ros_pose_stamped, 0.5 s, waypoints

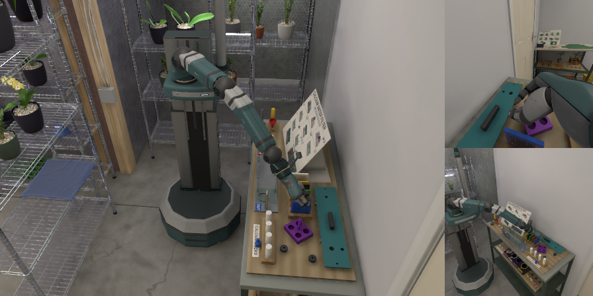R 681 578 144, 3 69 -72, 100 -3 1, 7, tips 15 31 124, 16 62 125, 6 43 74. Base. Camera 1690 341 1236, -77 -8 -63, -8 100 -3
pose: {position: {x: 0.6806, y: 0.5784, z: 0.1435}, orientation: {x: -0.663, y: -0.649, z: -0.271, w: 0.256}}
gripper: {position: 0.0068}
thumb: {thumb_x: 0.0154, thumb_y: 0.0309, thumb_z: 0.1241}
index: {index_x: 0.0157, index_y: 0.0619, index_z: 0.1250}
middle: {middle_x: 0.0062, middle_y: 0.0434, middle_z: 0.0742}
base: {forward: 0.0000, left: 0.0000, turn_left: 0.000}

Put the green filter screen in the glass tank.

pose: {position: {x: 0.6767, y: 0.5784, z: 0.1466}, orientation: {x: -0.662, y: -0.650, z: -0.273, w: 0.255}}
gripper: {position: 0.0069}
thumb: {thumb_x: 0.0153, thumb_y: 0.0309, thumb_z: 0.1241}
index: {index_x: 0.0156, index_y: 0.0624, index_z: 0.1251}
middle: {middle_x: 0.0062, middle_y: 0.0433, middle_z: 0.0742}
base: {forward: -0.0978, left: 0.0012, turn_left: -0.027}
